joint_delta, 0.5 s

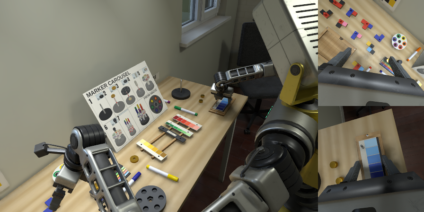R joints 65 69 -83 103 -129 93 124, 413 -457 38, 4 -52 -86, -100 -6 0, 65. L joints 52 71 -31 99 -122 94 45, 491 478 222, 43 25 -87, 50 -87 0, 110. Torso joints 367. Base. Camera 46 621 732, 51 -66 -56, -80 -60 -3

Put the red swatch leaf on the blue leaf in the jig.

R566513509587522530399500 L499500500500500499500500
